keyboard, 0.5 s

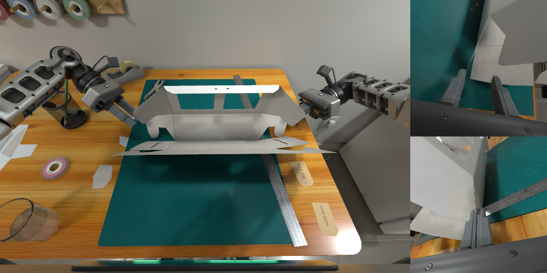R 248 395 356, -91 29 -30, -18 37 91, 0. L -207 385 337, 69 64 -33, -1 -46 -89, 40. Base. Head 0 54. Camera 1215, 0 81 58, 100 0 0

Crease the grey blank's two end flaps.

L> a19 r13 s38 k29 q35 x5
